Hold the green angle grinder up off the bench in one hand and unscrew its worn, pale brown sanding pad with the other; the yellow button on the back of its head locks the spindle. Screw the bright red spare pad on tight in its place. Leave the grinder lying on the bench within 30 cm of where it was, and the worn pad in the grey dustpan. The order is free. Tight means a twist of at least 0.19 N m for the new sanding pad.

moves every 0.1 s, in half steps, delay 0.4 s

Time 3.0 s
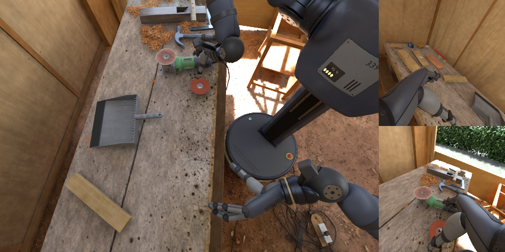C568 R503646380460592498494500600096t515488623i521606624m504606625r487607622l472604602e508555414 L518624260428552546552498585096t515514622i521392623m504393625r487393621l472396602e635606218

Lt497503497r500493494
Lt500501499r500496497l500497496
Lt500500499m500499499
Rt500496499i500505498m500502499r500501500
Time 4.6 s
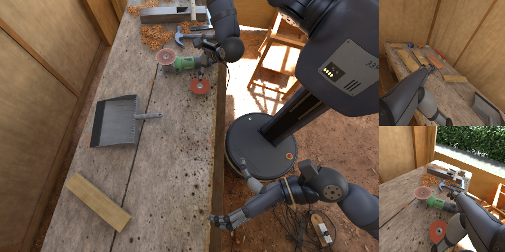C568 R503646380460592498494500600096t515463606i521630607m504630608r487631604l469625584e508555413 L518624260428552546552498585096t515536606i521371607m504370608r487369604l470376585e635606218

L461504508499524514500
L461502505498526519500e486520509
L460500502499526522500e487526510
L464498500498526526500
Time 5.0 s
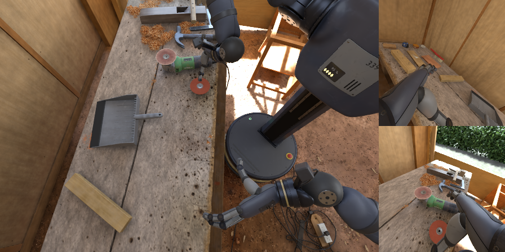C568 R503646380460592498494500600096t515463606i521630607m504631608r487631604l469625583e508555413 L514625262431549553561500580096t515536606i521371607m504370608r487369604l470376584e633607219

L470496497497524528500
L476496495497522528500
L485494493496518525500
L490496493496514522500
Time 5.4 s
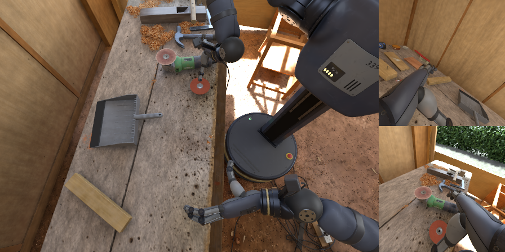C568 R503646380460592498494500600096t515463606i521630607m504631608r487631604l469625583e508555413 L505624263435539566574512566096t515536606i521371607m504370608r487369604l470376584e630611221

L494496495498508516500
L498498496500504510500
hold
L500500500
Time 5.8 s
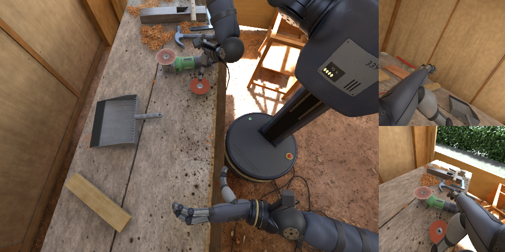C568 R503646380460592498494500600096t515463606i521630607m504631608r487631604l469625583e508555413 L501623262439530574579529554096t515536606i521371607m504370608r487369604l470376584e627614222

L500500500500500500500
hold
hold
L498500499499502502500
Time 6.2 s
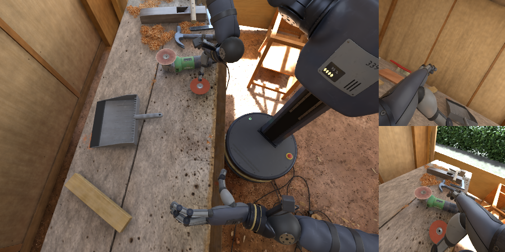C568 R503646380460592498494500600096t515463606i521630607m504631608r487631604l469625583e508555413 L501623262439527575579532552096t515536606i521371607m504370608r487369604l470376584e627616223

L498498496498506509500
L498498493495510519500e492510507
L502500491495512526500
L504502491496512525500
L506504492495510519500
L505502496497506510500
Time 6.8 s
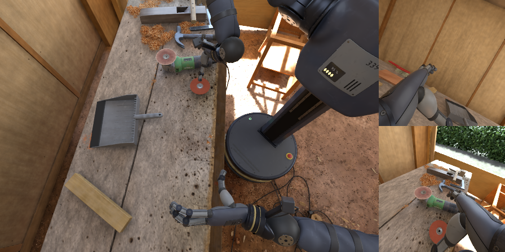C568 R503646380460592498494500600096t515463606i521630607m504631608r487631604l469625583e508555413 L501623261440525576579537549096t515536606i521371607m504370608r487369604l470376584e626616224

hold
hold
hold
hold
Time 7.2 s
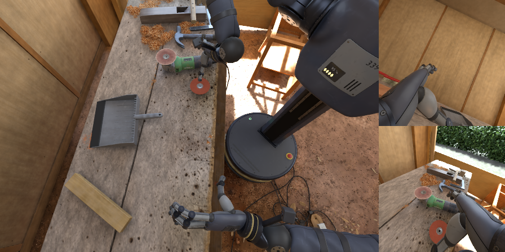C568 R503646380460592498494500600096t515463606i521630607m504631608r487631604l469625583e508555413 L502623259443518580575551542096t515536606i521371607m504370608r487369604l470376584e625619226

L502500497498502506500
L506500492496506515500
L513502487495508524500e491512508
L518504483494508531500e490514510
L523508483493508532500
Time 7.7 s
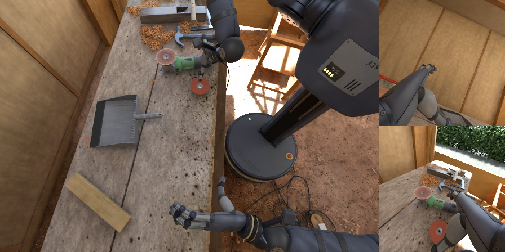C568 R503646380460592498494500600096t515463606i521630607m504631608r487631604l469625583e508555413 L502623259443518581575552541096t515536606i521371607m504370608r487369604l470376584e624620226

L524508485493508530500
L521506489495506524500
L515504494497504513500
hold
